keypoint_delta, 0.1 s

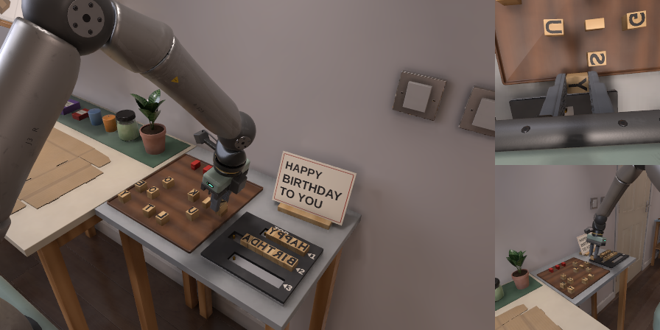R -55 572 698, -18 96 20, 58 -6 81, 25. Base. Camera 645, 1 56 83, 100 -2 0

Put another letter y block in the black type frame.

R528503460516498524487500483 B500500500
